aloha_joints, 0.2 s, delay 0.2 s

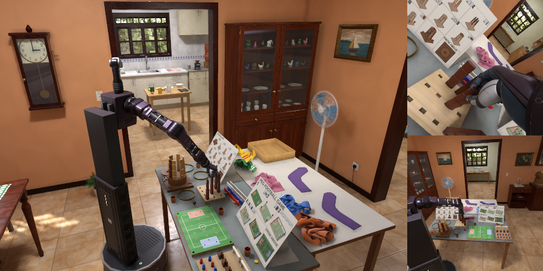R joints 15 74 -69 69 -4 -7 106, 348 -537 163, 0 0 -100, 92 -39 0, 13, tips 13 28 105, 18 54 104, 3 53 103, -9 34 56, -18 33 50. Torso joints 926. Base. Camera -905 -1555 1127, 70 61 -38, 65 -76 -2
[0.262, 1.294, -1.197, 1.203, -0.063, -0.128, 1.854, 0.16, 0.013, 0.028, 0.105, 0.018, 0.054, 0.104, 0.003, 0.053, 0.103, -0.009, 0.034, 0.056, -0.018, 0.033, 0.050, 0.926, 0.000, 0.000, 0.000]

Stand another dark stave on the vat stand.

[0.263, 1.294, -1.198, 1.202, -0.063, -0.128, 1.854, 0.00, 0.015, 0.047, 0.099, 0.018, 0.044, 0.102, 0.003, 0.045, 0.100, -0.009, 0.034, 0.056, -0.018, 0.033, 0.051, 0.926, 0.000, 0.000, 0.000]
